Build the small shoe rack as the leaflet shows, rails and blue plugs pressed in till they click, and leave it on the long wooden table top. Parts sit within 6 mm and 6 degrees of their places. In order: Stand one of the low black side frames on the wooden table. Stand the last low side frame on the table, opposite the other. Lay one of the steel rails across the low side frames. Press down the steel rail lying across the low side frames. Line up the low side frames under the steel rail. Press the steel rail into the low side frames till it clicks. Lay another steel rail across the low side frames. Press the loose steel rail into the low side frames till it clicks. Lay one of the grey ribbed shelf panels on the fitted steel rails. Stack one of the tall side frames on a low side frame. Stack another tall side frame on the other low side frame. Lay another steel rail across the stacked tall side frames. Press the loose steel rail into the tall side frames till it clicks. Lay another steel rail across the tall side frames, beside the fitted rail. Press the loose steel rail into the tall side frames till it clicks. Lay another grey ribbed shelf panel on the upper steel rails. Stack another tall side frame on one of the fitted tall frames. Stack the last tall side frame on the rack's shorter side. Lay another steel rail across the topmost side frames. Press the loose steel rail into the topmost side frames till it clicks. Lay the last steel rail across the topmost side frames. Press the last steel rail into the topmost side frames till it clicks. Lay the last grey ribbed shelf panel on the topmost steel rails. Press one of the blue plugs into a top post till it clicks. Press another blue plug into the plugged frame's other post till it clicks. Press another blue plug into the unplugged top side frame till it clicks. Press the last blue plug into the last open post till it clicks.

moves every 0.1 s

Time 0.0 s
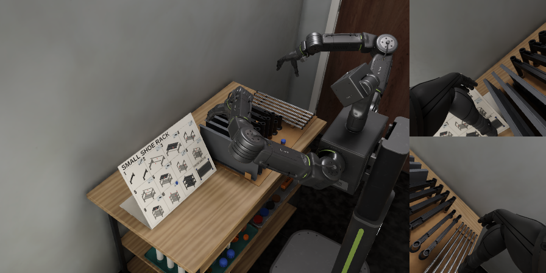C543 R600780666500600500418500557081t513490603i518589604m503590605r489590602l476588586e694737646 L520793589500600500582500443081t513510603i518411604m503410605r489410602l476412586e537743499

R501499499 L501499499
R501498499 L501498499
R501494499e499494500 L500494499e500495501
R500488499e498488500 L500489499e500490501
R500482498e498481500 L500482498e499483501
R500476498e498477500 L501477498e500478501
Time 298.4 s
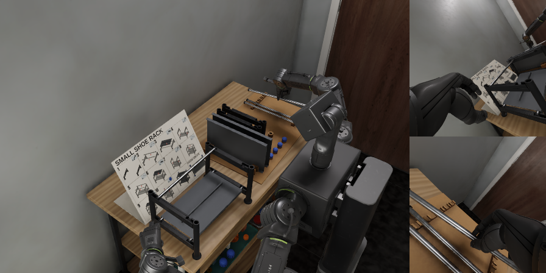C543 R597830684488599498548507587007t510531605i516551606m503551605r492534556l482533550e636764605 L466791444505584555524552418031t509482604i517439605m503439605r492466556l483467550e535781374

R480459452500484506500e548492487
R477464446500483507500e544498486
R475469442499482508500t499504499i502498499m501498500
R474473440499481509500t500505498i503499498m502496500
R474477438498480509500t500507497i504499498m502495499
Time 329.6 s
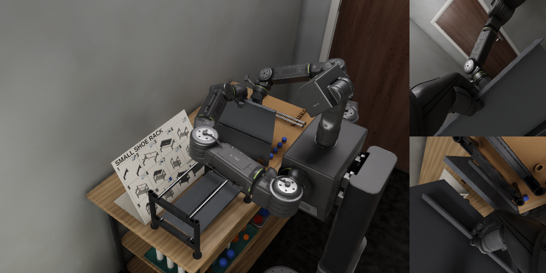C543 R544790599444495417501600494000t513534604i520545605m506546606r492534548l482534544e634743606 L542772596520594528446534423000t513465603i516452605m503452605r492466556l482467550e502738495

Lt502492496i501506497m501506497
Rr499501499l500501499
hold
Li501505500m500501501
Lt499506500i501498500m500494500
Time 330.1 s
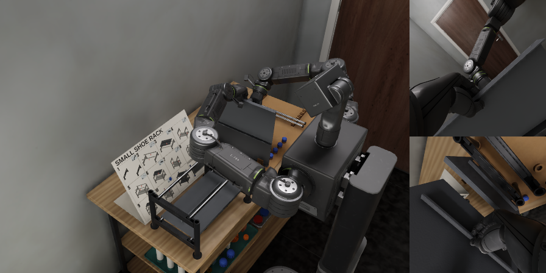C543 R543789599444495417501600494000t513533604i520545605m506546606r491535548l482535543e634743606 L542772596520594528446534423000t513464602i518453605m503452605r492466556l482467550e502738495

Lt497520502i499491500m501491499
Lt496530501i496491500m501491499
Li496491499m500490499
Lt498514500i498491499m499495500
Li502496499
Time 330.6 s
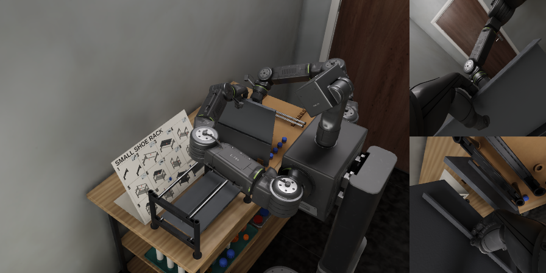C543 R543790600444495418501600494000t513534604i520546605m506546606r491535547l482535543e634743606 L542772596520594528446534423039t509493603i515442604m503440604r492466556l482467550e502738495

Li503499501m500501501
hold
Lt500501500
hold
hold
L501491500
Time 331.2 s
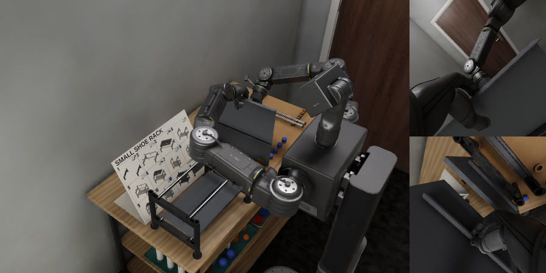C543 R543790600444495418501600494000t513534604i520546605m506546606r491535547l482535543e634743606 L542772596520594528446534423041t509494604i518441605m503441605r492466556l482467550e502738495

L502481502
L503465504
L503456502
L497460490500498500500
R500498496501499500500 L488471474500496500500e485479477
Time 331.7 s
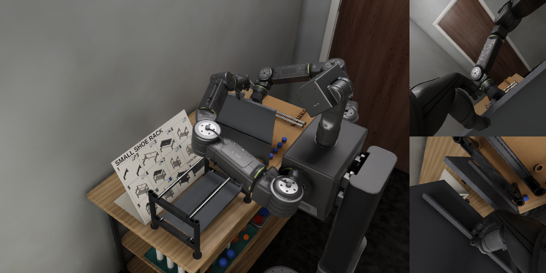C543 R544790600444495418501600494000t513534604i520546605m506546606r491535547l482535543e634743606 L542759598520594528447534423041t509495604i518441605m503441605r492466556l482467550e504732496

R494494487506496501500 L479485456500493499500e472481457
R487489477513492502500 L473493443500492499500e468482445
R483486469517489503500 L470499435500491499500e468486436
R482484466519487503500 L469503433500491499500e472489432
R482484466519487503500 L470505433500491498500e477494431
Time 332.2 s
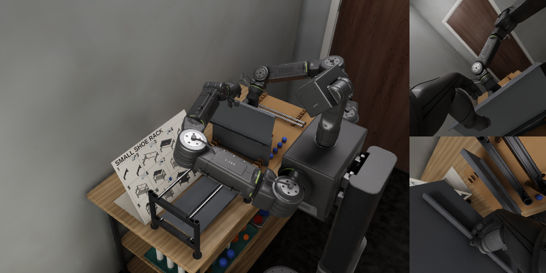C543 R539786591453508412498599510000t513534604i520546605m506546606r491535547l482535543e631739606 L531756576517594531457535417041t509495604i518441605m503441605r492466556l482467550e491724472

R482485467520487503500 L471507434500491498500e483496430
R482486467520488504500 L471508434500491499500e488500429
R482486466519488504500 L470509433499491499500e493503428
R482485466519487504500 L470509433499491499500
R481486465519487503500 L470509433499491498500
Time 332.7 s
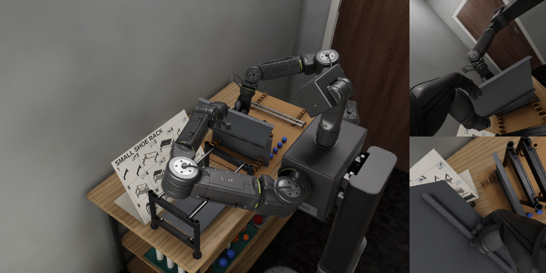C543 R531782577469532411489592537000t513534604i520546605m506546606r491535547l482535543e623731606 L518759549514593534469537412041t509495604i518441605m503441605r492466556l482467550e486723442

R481487465520487503500 L470510434500491499500
R482488465519488503500 L470510434500491499500e514521428
R482488465519487504500 L471511434500491499500
R483488465519487504500 L471510434500491499500
R482489465519487504500t506538474m497476484r500501499 L471511435499491499500
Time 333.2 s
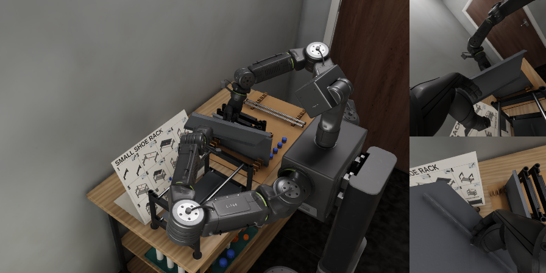C543 R524778563484556419476578558000t513534604i520546605m506546606r491535547l482535543e610722602 L505763522511592537482538409041t509495604i518441605m503441605r492466556l482467550e492732411

R482490465519488504500e462472481 L471510435499491499500
R482491464519488503500 L471511435499491499500
R483492464520488503500 L471511435500491499500
R483493464520487503500 L471511435500491499500
R483494464519487504500 L471510435500490499500
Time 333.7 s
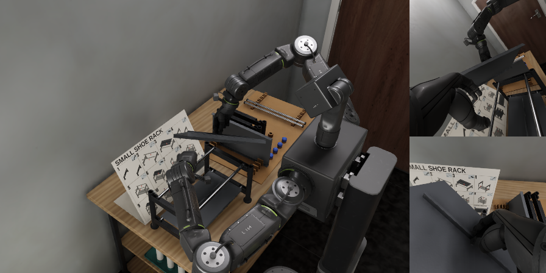C543 R516775549494577436461557572000t513534604i520546605m506545606r491536547l482535543e594710593 L491767495507592539495539408041t509495604i518441605m503441605r492466556l482467550e509742387

R483496464519487504500 L471510435500490499500e545518469
R483498464519487504500 L471511435500490499500
R484500465519487504500e464481459 L471511436500491499500
R484503465519488504500 L471511436500491499500
R484506466519488504500 L471510436500491499500
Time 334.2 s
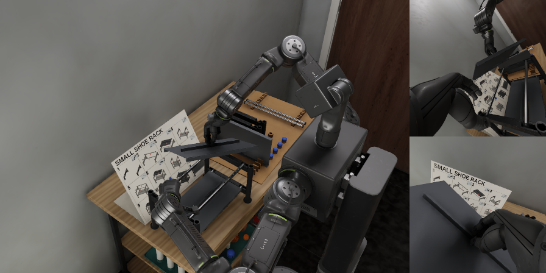C543 R508775534500592460444534576000t513534604i520546605m506545606r491536547l482535543e579702578 L478772468503591541509540409041t509495604i518441605m503441605r492466556l482467550e527749375

R485510466519488504500 L472510437500491500500
R486515468519487504500 L475509444500492500500
R488521472519487504500e469506460 L480508454500493500500
R491526477519487504500e469518470 L488505471
R494529483518488503500e471528480 L495502486
